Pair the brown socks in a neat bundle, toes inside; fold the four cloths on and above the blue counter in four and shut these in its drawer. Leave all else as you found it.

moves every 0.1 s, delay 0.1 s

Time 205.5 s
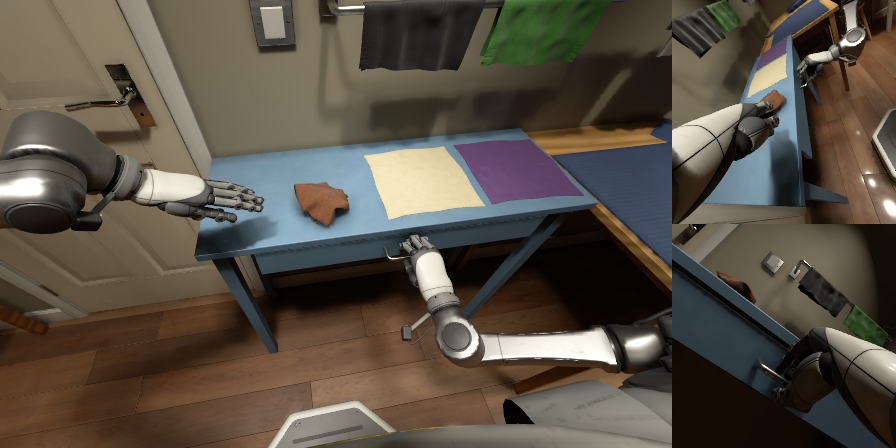C550 R545646346487564575489424563020t516533634i525569635m506570635r489570631e635602278 L442602329497600498415497447040t530395601i529345605m505334610r481344605e355530263 E490550

Rt500503500i500499500
Rt501512496i499494498m500497499
Rt502525490i498487495m499493497
Rt501518493i499490497m499494498r500496500
Rt500512496i500497500m500498500r500495500
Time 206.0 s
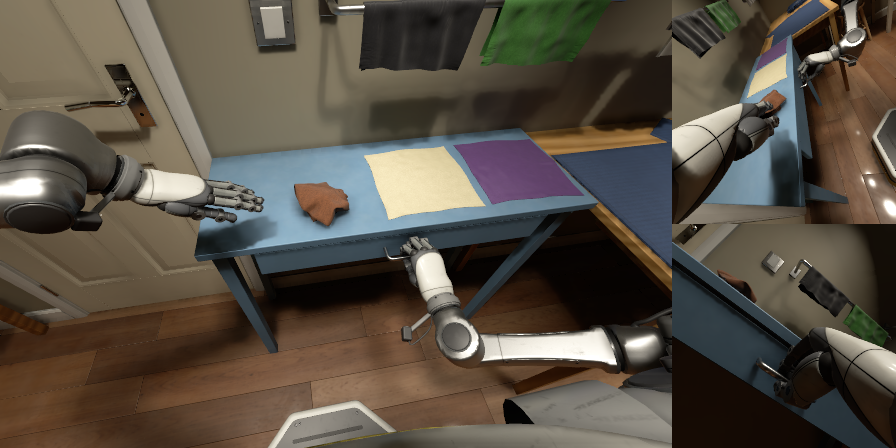C550 R546646346487565575489424564001t518543632i523558632m506563633r489567631e635602278 L441602329497600498415497447040t530395601i529345605m505334610r481344605e355530263 E490550

Rt502521491i500494498m500497500
Rt502521490i499493497m500497499
Rt503526487i499491496m500496498
R499496500t502525488
Rt503527487i498488495m500496499r500497500
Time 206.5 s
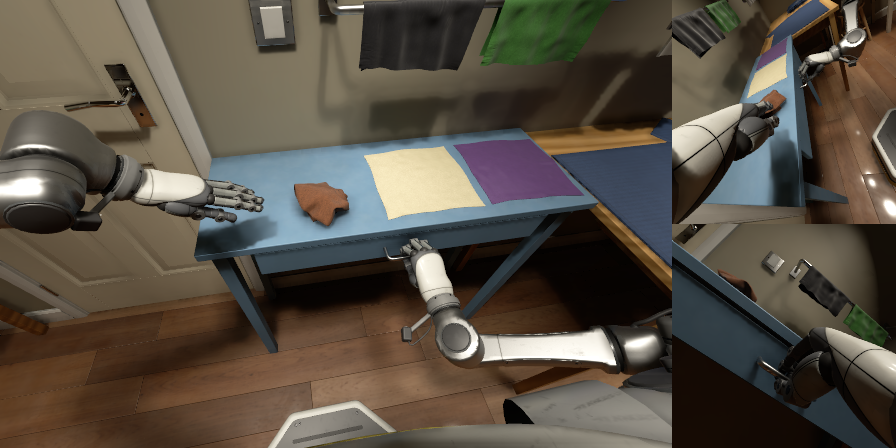C550 R545647346487565575489424564000t518545631i524557632m506559632r489562631e635602278 L441602329497600498415497447040t530395601i529345605m505334610r481344605e355530263 E490550

Rt503528486i498487494m500496499
Rt503529486m500496499r500497500
Rt503529486i499487494
Rt503529485i499487494m500497499
Rt503529485i499486494m500497499r500498500
Rt503529485i498486494
